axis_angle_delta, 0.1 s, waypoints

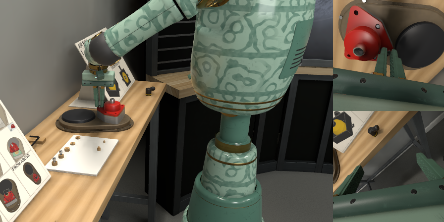R 324 -307 954, 73 29 -62, 4 -92 -39, 110. L 468 165 937, 0 0 -100, 83 55 0, 8. Base. Camera -426 1113 1422, 50 -79 -37, -84 -55 4

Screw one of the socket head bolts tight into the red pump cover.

right position: 0.0 0.0 0.0
left position: 0.1 0.2 0.0; rotation: 0.02 -0.01 -1.00 28.0; gripper: 0.0
base: 0.0 0.0 0.0
